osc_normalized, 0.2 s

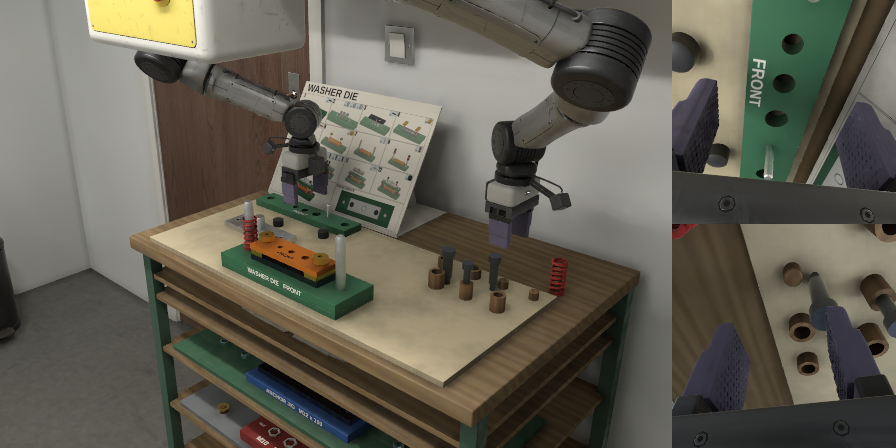R 431 -302 116, 0 0 -100, -100 1 0, 55. L 418 212 70, 0 0 -100, 100 0 0, 82. Base. Camera -620 -875 635, 66 64 -39, 69 -73 -1

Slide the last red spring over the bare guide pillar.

[0.174, -0.286, -0.053, 0.000, 0.000, 0.000, -0.16, 0.000, 0.000, 0.000, 0.000, 0.000, 0.000, -0.75, 0.000, 0.000, 0.000]
